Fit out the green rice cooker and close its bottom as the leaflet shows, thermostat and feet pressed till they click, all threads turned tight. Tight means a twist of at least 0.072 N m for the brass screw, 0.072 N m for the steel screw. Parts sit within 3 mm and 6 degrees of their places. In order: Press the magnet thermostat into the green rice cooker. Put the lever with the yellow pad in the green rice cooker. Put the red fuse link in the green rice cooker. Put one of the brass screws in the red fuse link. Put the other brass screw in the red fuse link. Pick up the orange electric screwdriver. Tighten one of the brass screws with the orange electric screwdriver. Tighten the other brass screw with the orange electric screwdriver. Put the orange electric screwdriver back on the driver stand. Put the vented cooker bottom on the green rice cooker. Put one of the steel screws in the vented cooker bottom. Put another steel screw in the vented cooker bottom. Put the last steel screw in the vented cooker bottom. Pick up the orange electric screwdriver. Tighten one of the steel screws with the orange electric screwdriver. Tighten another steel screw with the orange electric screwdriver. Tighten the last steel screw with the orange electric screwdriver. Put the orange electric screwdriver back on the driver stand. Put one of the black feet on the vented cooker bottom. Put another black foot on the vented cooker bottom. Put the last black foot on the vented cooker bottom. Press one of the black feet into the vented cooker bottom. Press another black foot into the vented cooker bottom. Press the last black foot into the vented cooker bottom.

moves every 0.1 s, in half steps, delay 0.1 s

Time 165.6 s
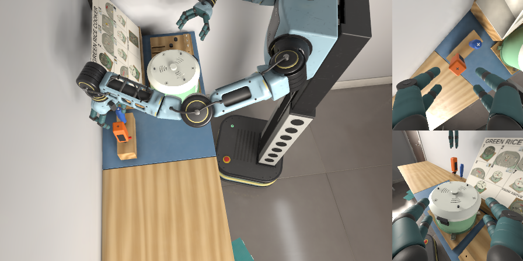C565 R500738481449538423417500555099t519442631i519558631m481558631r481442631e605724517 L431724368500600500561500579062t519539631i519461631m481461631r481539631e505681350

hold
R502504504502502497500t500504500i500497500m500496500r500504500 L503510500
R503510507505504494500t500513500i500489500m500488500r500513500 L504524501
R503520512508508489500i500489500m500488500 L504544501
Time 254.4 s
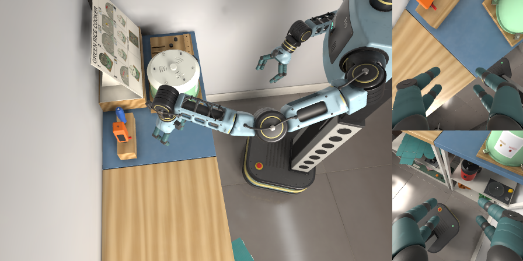C565 R589764443454581465439500580070t519457629i519543629m481543629r481457629e680718497 L486736357500600500561500579062t519539631i519461631m481461631r481539631e557685341

B435500501
B440500500
B446500500
B453500500
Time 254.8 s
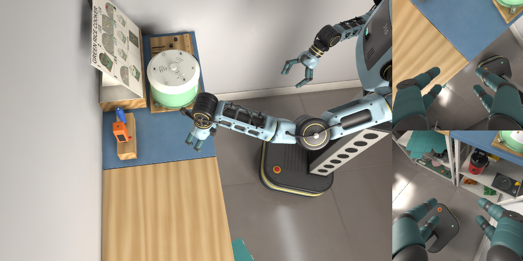C565 R616763437454581465439500579070t519457629i519543629m481543629r481457629e707718491 L513736351500600500561500579062t519539631i519461631m481461631r481539631e584685335

B461500500
B470500500
B480500500
B490500500
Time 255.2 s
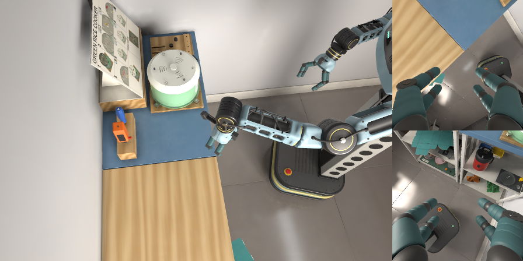C565 R631763434454581465439500579070t519457629i519543629m481543629r481457629e724718487 L528736348500600500561500579062t519539631i519461631m481461631r481539631e601685332

hold
hold
hold
hold
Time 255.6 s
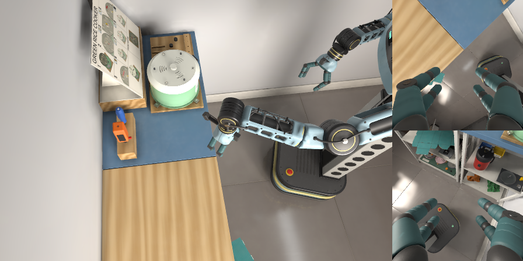C565 R631764434454581464439500579070t519457629i519543629m481543629r481457629e726718487 L528736348500600500561500579062t519539631i519461631m481461631r481539631e604685331

hold
hold
hold
hold
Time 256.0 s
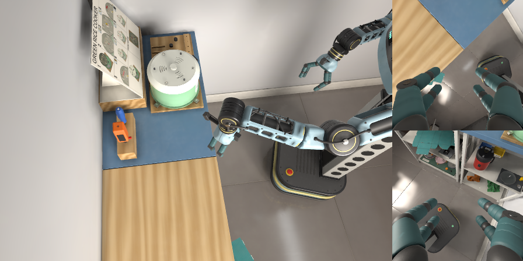C565 R632764434454581464439500579070t519457629i519543629m481543629r481457629e726718487 L529736348500600500561500579062t519539631i519461631m481461631r481539631e604685331

hold
hold
hold
hold
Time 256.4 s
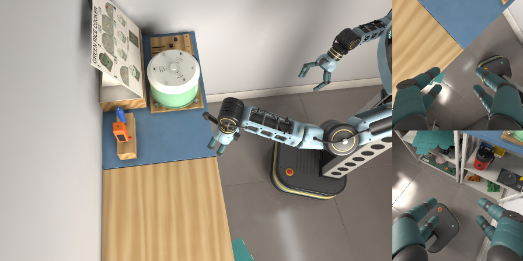C565 R632764434454581464439500579070t519457629i519543629m481543629r481457629e726718487 L529736348500600500561500579062t519539631i519461631m481461631r481539631e604685331

hold
hold
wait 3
R498494513504496498500t500503500i500496500m500496500r500504500 L519494501502502501500
R490490527507492493500t500505500i500492500m500492500r500508500 L538490503502502504500
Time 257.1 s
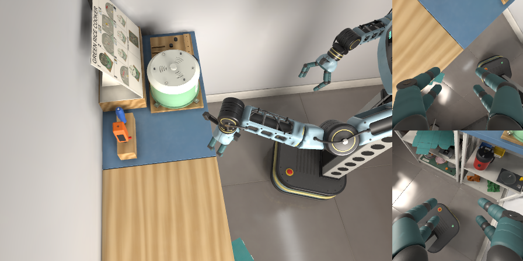C565 R632764434454581464439500579070t519457629i519543629m481543629r481457629e726718487 L529736348500600500561500579062t519539631i519461631m481461631r481539631e604685331

R481482550515486486500t500503494i500497495m500497495r500503495 L568484505505504506500
R471474568521480481500t500502500i500496500m500497500r500503500 L596478508509506509500
R465468583528476478500t500499497i500501494m500501494r500499494 L619472510510510510500
R463464592529474477500t500504492i500498492m500498492r500502492 L633468510512510511500
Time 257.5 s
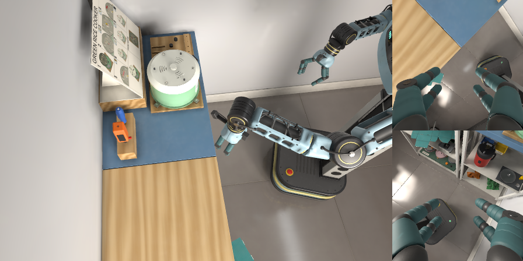C565 R629762440461586467434499576061t519461626i519538627m481538627r481462627e720720491 L536734349497600502562500578062t519539631i519461631m481461631r481539631e610690321

R461464598530472475500t500503491 L639466509512512511500
R460464599532472473500t500504493i500496493m500496493r500504493 L641466510513512509500e594480398
R459464601533472472500t500505494i500495494m500495494r500505494 L641466510513512509500
R458462598533472472500t500507494i500494494m500494494r500506494 L639466512513510509500
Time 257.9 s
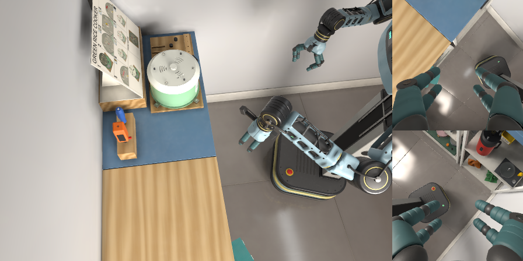C565 R623757455477594477424497565055t519464619i519536620m481536619r481464619e704722499 L556729350489599508567501575062t519539631i519461631m481461631r481539631e624692304

R458462596532472473500t500506495i500494495m500494495r500506495e388470555 L638468511511510508500
R461464591529474477500t500505496i500495496m500495496r500505496e399454565 L631470511511510508500
R469470577524478480500t500503497i500496496m500496496r500504496e416446565 L609476513509510504500
R478478561519484484500t500502499i500498499m500497499r500503499e440450553 L587480513508508503500
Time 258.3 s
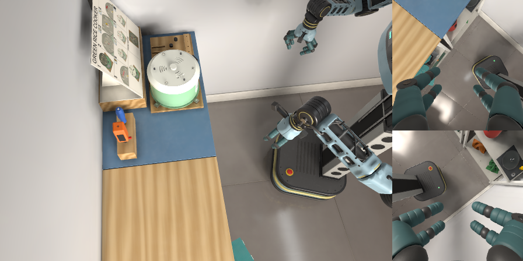C565 R617751470493599491414498552041t519472613i519529614m481529613r481471613e687719507 L577724351483597515570501571062t519539631i519461631m481461631r481539631e640678289

R486486539511490491500t500503499i500495498m500495498r500505498e461464533 L556488511
Rt500501500i500499500m500499500r500501500
Rt500502498i500496498m500497498r500503498
Rt500499500i500501500m500502500r500498500 L506498499
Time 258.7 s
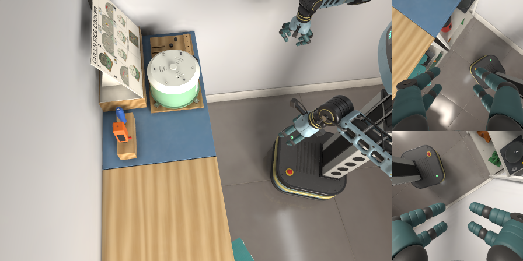C565 R614749478500600499411500545034t519475611i519525611m481525611r481475611e679713513 L587722353482597518572501569062t519539631i519461631m481461631r481539631e646658285

Rt500499500
Ri500502500r500498500
Rm500501500
B506500505
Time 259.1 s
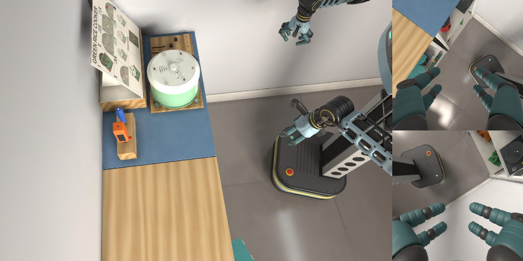C565 R614749478500600500411500545035t519474611i519526611m481526611r481474611e679712514 L588722353482597519573500569062t519539631i519461631m481461631r481539631e646656285

B516499513
B527498522
R493502503501500498500 B536497530
B545497537
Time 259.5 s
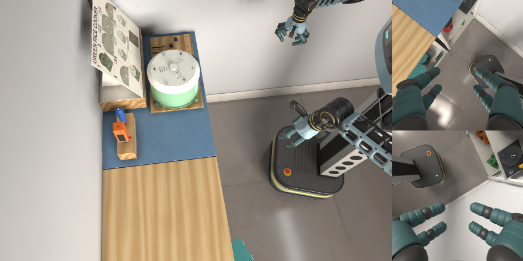C565 R607748476499600500409500542036t519474611i519526611m481526611r481474611e669712514 L585722351481597518570500571062t519539631i519461631m481461631r481539631e645657285

R496502502 B551498542
B554498545
B555498546
B553497545
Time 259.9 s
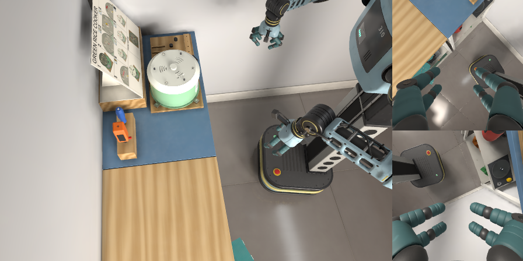C565 R577749471500600500405500531036t519474611i519526611m481526611r481474611e636712515 L571722343480597516561500579062t519539631i519461631m481461631r481539631e639657285

B549497542
B543498536
B535498529
B525498521
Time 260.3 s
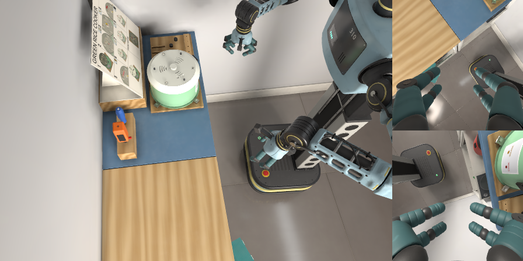C565 R549749460501600500402500519036t519474611i519526611m481526611r481474611e602712512 L558722333478597513551500586062t519539631i519461631m481461631r481539631e634656284

B514499512
hold
hold
hold
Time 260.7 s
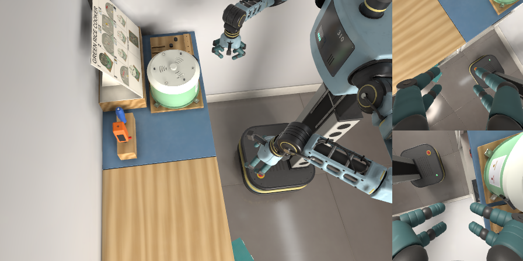C565 R540749456501600500401500514036t519474611i519526611m481526611r481474611e591712510 L554722329478597512547500588062t519539631i519461631m481461631r481539631e632655284

hold
hold
hold
R502502501 L502502501
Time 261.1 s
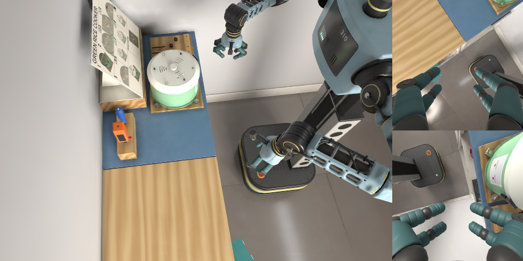C565 R541749456500600500401500514036t519474611i519526611m481526611r481474611e591712510 L555722330477597512547500588062t519539631i519461631m481461631r481539631e632657284

R506508502e500508500 L506506502e500508500
R506516502e500518500 L506514502e500518500
R503524502e498528499 L504524501e500530500
R500534500e498536499 L502534501e500538500
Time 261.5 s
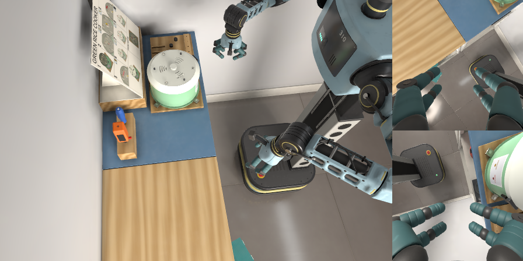C565 R541750456500600500401500515036t519474611i519526611m481526611r481474611e591713510 L555723330477597512547500588062t519539631i519461631m481461631r481539631e632657284

R500542500e498544499 L500542500e500546500
R502550501e498550499 L502550501e500554500
R502558501e500556500 L502558501e498560499
R503566502e503558500 L503566502e498564499
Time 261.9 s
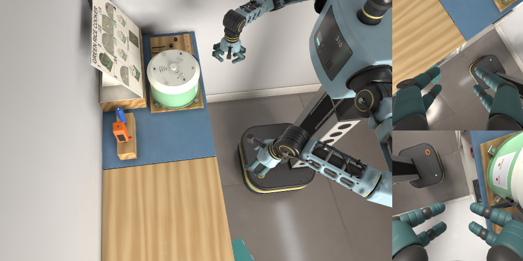C565 R541756456500600500401500514036t519474611i519526611m481526611r481474611e591719510 L555729329477597512547500588062t519539631i519461631m481461631r481539631e632664284

R502566501e503558500 L503564500e498564499
R502560501e501556498 L502560501e500562500
R502556501e500556500 L502554501e500558500
R502558501e500556500 L502556501e500560500
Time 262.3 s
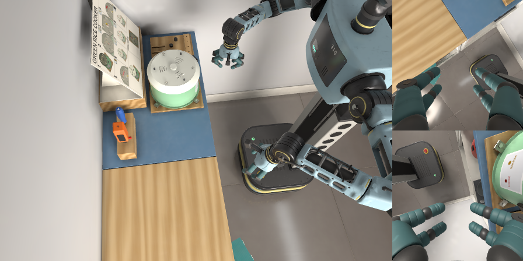C565 R541766456500600500401500514036t519474611i519526611m481526611r481474611e592728510 L555740329478597512547500588062t519539631i519461631m481461631r481539631e632673283

R502554501e498556499 L503554500e500558500
R502556501e498556499 L503556500e500558500
R502556501e500556500 L503556500e500560500
R502556501e500556500 L502554501e500558500
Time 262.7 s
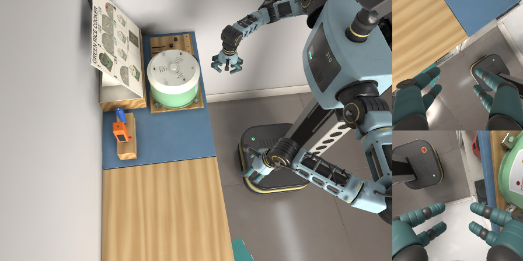C565 R541775456500600500401500514036t519474611i519526611m481526611r481474611e592737510 L555748329477597512547500588062t519539631i519461631m481461631r481539631e632682283

R502554501e500556500 L502552501e500558500
R502552501e498556499 L503552502e500556500
R502554501e498556499 L503556502e500558500
R502556501e498556499 L503556502e500560500
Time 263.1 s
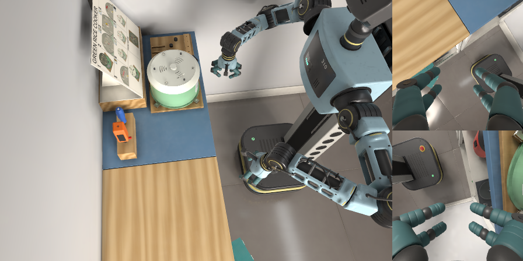C565 R541784456500600500401500514036t519474611i519526611m481526611r481474611e592746510 L555757329477597512547500588062t519539631i519461631m481461631r481539631e632691283

R502556501e500556500 L502556501e500560500
R502554501e500556500 L502554501e500558500
R502554501e500556500 L503554500e500558500
R502554501e498556499 L503552500e500558500
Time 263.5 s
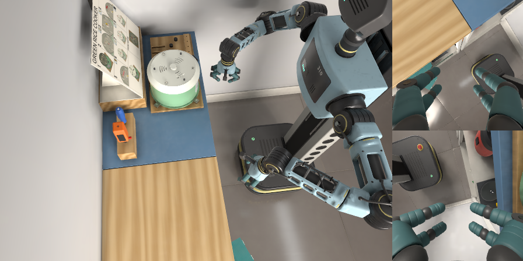C565 R541793456500600500401500514036t519474611i519526611m481526611r481474611e592755510 L555766330477597512547500588062t519539631i519461631m481461631r481539631e632700283

R502554501e498556499 L503552500e500558500
R502554501e498556499 L502552501e500558500
R502558501e500556500 L502558501e498560499
R502556501e500556500 L502558501e498560499
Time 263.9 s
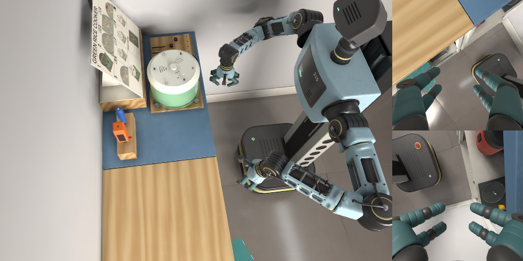C565 R541801456500600500401500514036t519474611i519526611m481526611r481474611e592763510 L555775329477597512547500588062t519539631i519461631m481461631r481539631e632708283

R502556501e500556500 L502556501e500558500
R502554501e498556499 L502552501e500556500
R502556501e498558499 L502554501e500558500
R502558501e498560499 L502558501e500560500
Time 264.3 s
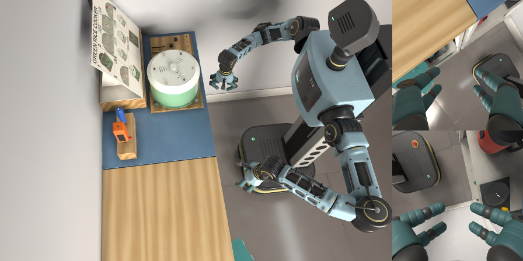C565 R541810456500600500401500514036t519474611i519526611m481526611r481474611e592772510 L555784330477597512547500588062t519539631i519461631m481461631r481539631e632717283

R502558501e498560499 L503560500e500562500
R502558501e498560499 L503558500e500562500
R503558500e498560499 L503556500e500562500
R503560500e498560499 L502558501e500562500
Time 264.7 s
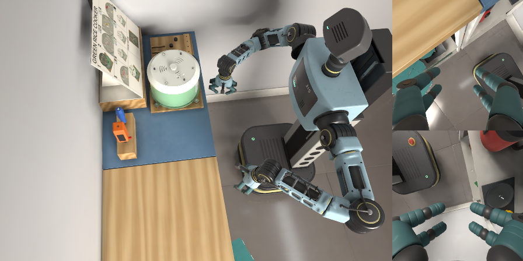C565 R541819456500600500401500514036t519474611i519526611m481526611r481474611e592782510 L555793329477597512547500588062t519539631i519461631m481461631r481539631e632726283

R502560501e500560500 L502560501e500564500
R502560501e500560500 L502560501e500562500
R502558501e498560499 L502558501e500562500
R502558501e498560499 L502558501e500562500
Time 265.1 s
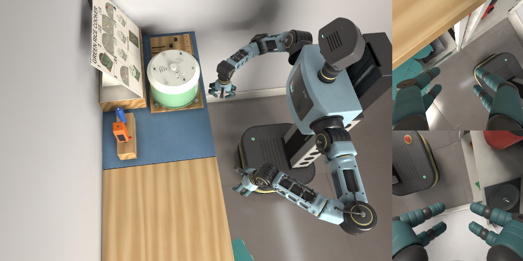C565 R541829456500600500401500514036t519474611i519526611m481526611r481474611e592791510 L555802330477597512547500588062t519539631i519461631m481461631r481539631e632736283

R500558500e498560499 L502558501e500562500
R500558500e498560499 L502558501e500562500
R500556500e498560499 L502556501e500560500
R502550501e498558499 L503550500e502556501
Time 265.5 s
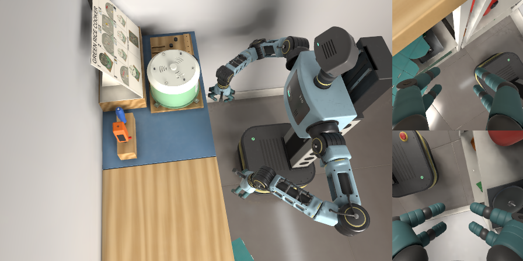C565 R541838456500600500401500514036t519474611i519526611m481526611r481474611e592800510 L555811330477597512547500588062t519539631i519461631m481461631r481539631e632745283

R502542501e496554499 L503542500e502550501
R502534501e497542500 L503532500e502540501
R502524501e498530499 L502524501
R502516501
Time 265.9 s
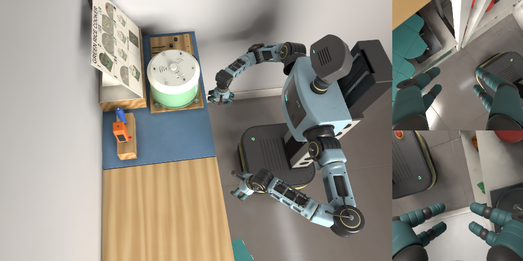C565 R541845456500600500401500515036t519474611i519526611m481526611r481474611e591809510 L555819330477597512547500588062t519539631i519461631m481461631r481539631e632753284

L502508501
hold
hold
hold
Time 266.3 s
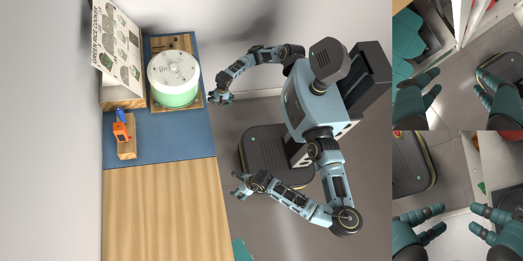C565 R541847456500600500401500515036t519474611i519526611m481526611r481474611e591811510 L555820330477597512547500588062t519539631i519461631m481461631r481539631e632755284

R500500500
R500502500 L502502501
R500506500e497508500 L502506501e500508500
R502514501e497516500 L502514501e500514500
R502522501e499524502 L503522500e500524500
R502530501e500532500 L503530500e500534500
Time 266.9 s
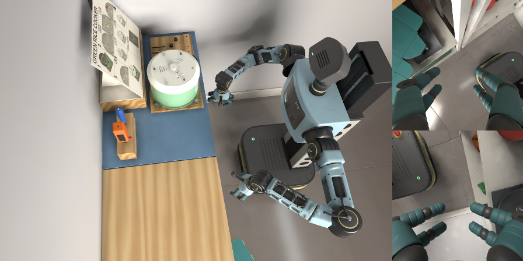C565 R541848456500600500401500514036t519474611i519526611m481526611r481474611e591812510 L555822330477597512547500588062t519539631i519461631m481461631r481539631e632756284

R502540501e500540500 L500538500e500542500
R502550501e500550500 L502550501e500552500
R500558500e500556500 L502558501e500558500
R500564500e501560498 L502564501e498564499
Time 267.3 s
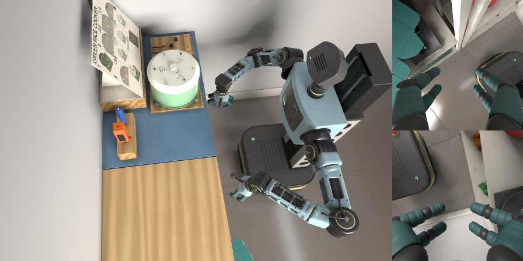C565 R541854456500600500401500514036t519474611i519526611m481526611r481474611e591817510 L555827330477597512547500588062t519539631i519461631m481461631r481539631e632762284

R500568500e503560500 L502568501e498566499
R502568501e503560500 L502566501e498566499
R502562501e501560498 L502562501e500562500
R502558501e500558500 L501558498e500560500
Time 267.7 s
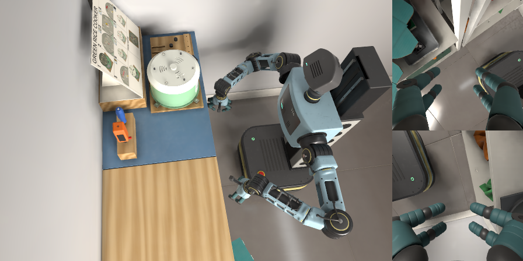C565 R541864456500600500401500514036t519474611i519526611m481526611r481474611e592827510 L555838330477597512547500588062t519539631i519461631m481461631r481539631e632772283

R502556501e500558500 L501556498e500558500
R502556501e500558500 L500556500e500560500
R502558501e500558500 L502558501e500560500
R500560500e500558500 L502558501e500562500
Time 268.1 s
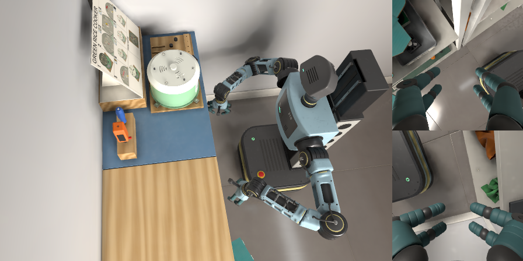C565 R541874456500600500401500514036t519474611i519526611m481526611r481474611e592836510 L555847329477597512547500588062t519539631i519461631m481461631r481539631e632781283

R500558500e498558499 L502556501e500560500
R500558500e500558500 L502558501e500560500
R502556501e500558500 L502556501e500560500
R502556501e500558500 L502556501e500560500
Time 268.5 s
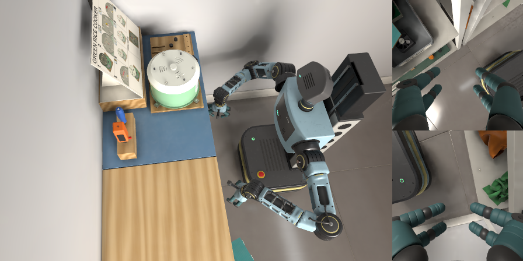C565 R541883456500600500401500514036t519474611i519526611m481526611r481474611e592845510 L555856330477597512547500588062t519539631i519461631m481461631r481539631e632790283

R502554501e498558499 L502554501e500558500
R500558500e498558499 L503558500e500560500
R500558500e498558499 L501558498e500560500
R500558500e498558499 L500556500e500560500
